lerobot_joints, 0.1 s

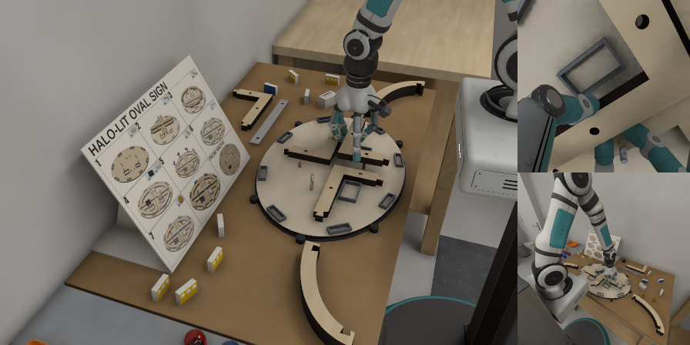R joints 21 23 137 -2 20 -14, 385 -127 59, 0 -1 -100, 99 -10 0, 31, tips 0 -20 146, 113 -36 129, 14 21 147, -15 21 147, -113 -36 129. Torso joints 763. Base. Camera 313 1013 786, 21 -77 -60, -96 -26 -1
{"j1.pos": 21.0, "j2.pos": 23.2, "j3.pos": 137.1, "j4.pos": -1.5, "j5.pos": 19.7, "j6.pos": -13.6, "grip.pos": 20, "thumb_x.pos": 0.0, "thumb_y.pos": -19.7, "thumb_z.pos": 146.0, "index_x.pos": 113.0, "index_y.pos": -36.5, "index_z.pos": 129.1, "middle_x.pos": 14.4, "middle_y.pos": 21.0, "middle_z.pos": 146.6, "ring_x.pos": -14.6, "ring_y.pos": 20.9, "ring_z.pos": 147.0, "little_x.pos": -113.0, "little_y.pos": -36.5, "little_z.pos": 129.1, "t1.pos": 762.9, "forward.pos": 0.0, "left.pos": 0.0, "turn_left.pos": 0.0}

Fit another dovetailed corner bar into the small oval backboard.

{"j1.pos": 21.2, "j2.pos": 23.3, "j3.pos": 137.2, "j4.pos": -1.0, "j5.pos": 19.3, "j6.pos": -14.1, "grip.pos": 10, "thumb_x.pos": 0.0, "thumb_y.pos": -5.2, "thumb_z.pos": 137.9, "index_x.pos": 113.1, "index_y.pos": -36.4, "index_z.pos": 129.2, "middle_x.pos": 9.9, "middle_y.pos": 11.2, "middle_z.pos": 142.1, "ring_x.pos": -9.5, "ring_y.pos": 9.0, "ring_z.pos": 141.6, "little_x.pos": -113.1, "little_y.pos": -36.4, "little_z.pos": 129.2, "t1.pos": 762.8, "forward.pos": -0.2, "left.pos": -0.1, "turn_left.pos": 0.0}
